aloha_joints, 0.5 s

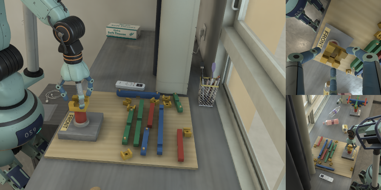R joints -4 -10 131 -1 48 -14, 291 22 952, 1 0 -100, 95 32 1, 76, tips 0 -46 147, 40 23 147, -40 23 146. Torso joints 186. Base. Camera 801 -591 1466, -33 77 -54, 91 41 3
[-0.073, -0.168, 2.281, -0.016, 0.837, -0.239, 0.53, 0.000, -0.046, 0.147, 0.040, 0.023, 0.147, -0.040, 0.023, 0.146, 0.186, 0.000, 0.000, 0.000]

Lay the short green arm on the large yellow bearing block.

[-0.068, -0.191, 2.256, -0.004, 0.887, -0.252, 0.53, 0.000, -0.046, 0.147, 0.040, 0.023, 0.147, -0.040, 0.023, 0.146, 0.186, 0.000, 0.000, 0.000]
